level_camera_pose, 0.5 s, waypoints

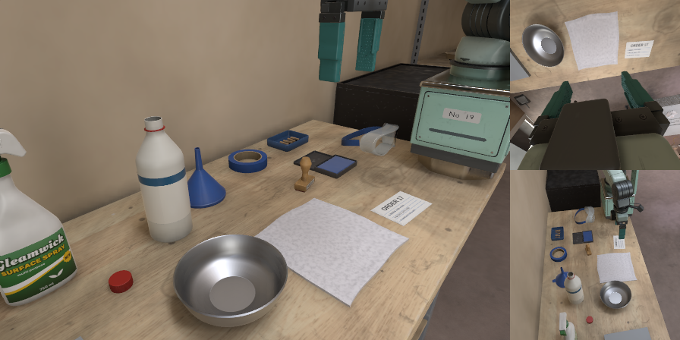R 135 77 490, 0 100 0, 69 0 73, 94. Camera 402, -1 44 90, 100 2 0
R534519373500600500569500573094

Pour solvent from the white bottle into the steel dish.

R529523374491600504565503576094
